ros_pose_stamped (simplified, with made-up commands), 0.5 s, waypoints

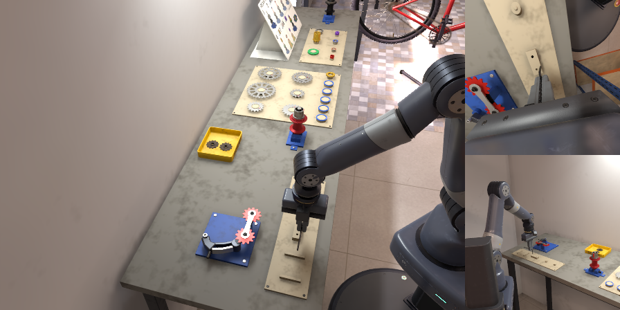R 390 -224 75, -1 0 -100, -69 72 0, 3. Base. Camera 838 255 929, -34 -66 -67, -87 49 -4
pose: {position: {x: 0.3902, y: -0.2238, z: 0.0746}, orientation: {x: 0.374, y: -0.927, z: -0.001, w: 0.004}}
gripper: {position: 0.0028}
base: {forward: 0.0000, left: 0.0000, turn_left: 0.000}

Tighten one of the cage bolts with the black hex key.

pose: {position: {x: 0.4408, y: -0.2768, z: 0.1193}, orientation: {x: 0.661, y: -0.751, z: -0.002, w: 0.006}}
gripper: {position: 0.0004}
base: {forward: -0.0001, left: -0.0002, turn_left: 0.000}
